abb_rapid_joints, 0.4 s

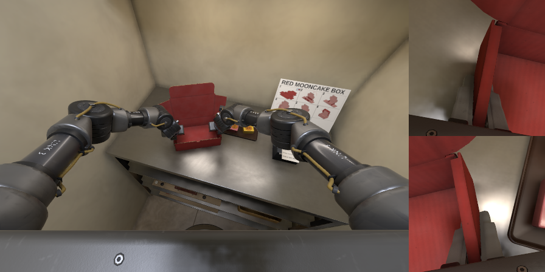R joints 65 3 -103 45 -36 -24 116, 689 -71 873, 50 8 -86, 16 -99 0, 9. L joints 69 14 -111 65 -42 -33 146, 652 166 875, 50 8 -86, 16 -99 0, 10. Torso joints 908. Base. Head 0 54. Camera 115 0 1594, 59 0 -81, 0 -100 0
T_ROB_R: MoveAbsJ [65.1,2.9,-102.6,45.4,-36.1,-23.8,116.5], vmax, fine, tool0;
T_ROB_R: g_MoveTo 9.3;
T_ROB_L: MoveAbsJ [69.4,13.6,-111.1,64.6,-42.0,-33.4,146.1], vmax, fine, tool0;
T_ROB_L: g_MoveTo 9.5;
Set_torso [907.8];
Set_base [0.0,0.0,0.0];
Set_head [0.0,54.5];

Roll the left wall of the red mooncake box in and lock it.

T_ROB_R: MoveAbsJ [64.1,2.7,-103.3,44.4,-33.6,-23.7,115.7], vmax, fine, tool0;
T_ROB_R: g_MoveTo 34.3;
T_ROB_L: MoveAbsJ [68.4,12.6,-111.4,61.8,-41.0,-32.1,144.9], vmax, fine, tool0;
T_ROB_L: g_MoveTo 34.2;
Set_torso [906.0];
Set_base [-0.1,0.0,0.0];
Set_head [0.1,54.4];
